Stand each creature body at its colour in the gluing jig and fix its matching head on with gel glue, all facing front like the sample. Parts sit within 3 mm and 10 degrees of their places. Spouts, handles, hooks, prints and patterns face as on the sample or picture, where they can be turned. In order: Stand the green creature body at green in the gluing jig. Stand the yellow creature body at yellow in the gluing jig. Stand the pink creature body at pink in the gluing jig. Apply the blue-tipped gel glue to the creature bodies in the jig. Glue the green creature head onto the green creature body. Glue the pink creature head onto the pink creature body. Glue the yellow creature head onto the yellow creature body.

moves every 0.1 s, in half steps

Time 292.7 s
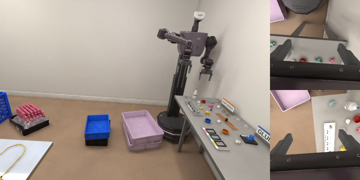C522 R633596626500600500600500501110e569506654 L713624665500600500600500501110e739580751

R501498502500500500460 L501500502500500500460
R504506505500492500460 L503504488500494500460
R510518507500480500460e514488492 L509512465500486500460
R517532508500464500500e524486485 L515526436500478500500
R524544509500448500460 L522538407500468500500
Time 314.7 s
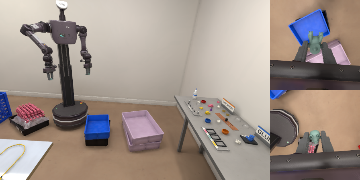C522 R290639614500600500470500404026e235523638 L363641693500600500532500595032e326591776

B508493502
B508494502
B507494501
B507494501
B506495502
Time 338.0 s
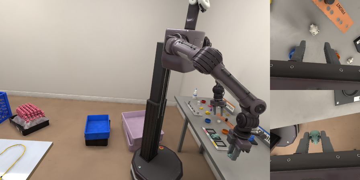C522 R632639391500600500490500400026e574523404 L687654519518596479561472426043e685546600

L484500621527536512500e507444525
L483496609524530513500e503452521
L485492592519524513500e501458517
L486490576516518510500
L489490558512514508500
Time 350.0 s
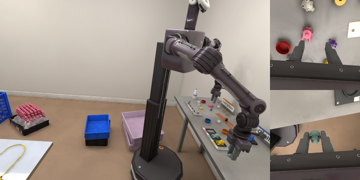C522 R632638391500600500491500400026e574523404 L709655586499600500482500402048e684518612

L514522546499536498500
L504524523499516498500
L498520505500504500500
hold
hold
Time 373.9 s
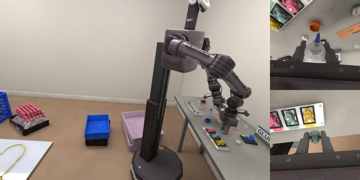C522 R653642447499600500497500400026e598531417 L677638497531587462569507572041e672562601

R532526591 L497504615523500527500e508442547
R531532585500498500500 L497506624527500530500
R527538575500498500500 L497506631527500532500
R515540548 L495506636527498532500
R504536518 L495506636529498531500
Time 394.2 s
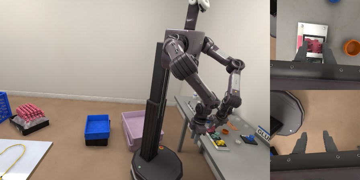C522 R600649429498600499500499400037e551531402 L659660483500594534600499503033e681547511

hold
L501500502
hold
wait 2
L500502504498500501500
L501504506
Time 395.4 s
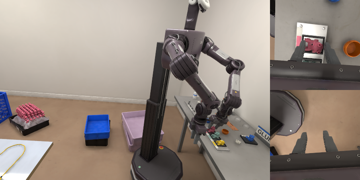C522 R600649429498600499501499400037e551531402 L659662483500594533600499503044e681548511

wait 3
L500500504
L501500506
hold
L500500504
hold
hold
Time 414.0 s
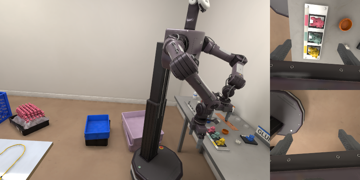C522 R600649429498600500500500400110e551531402 L657636474500600501600500502110e696541530

done
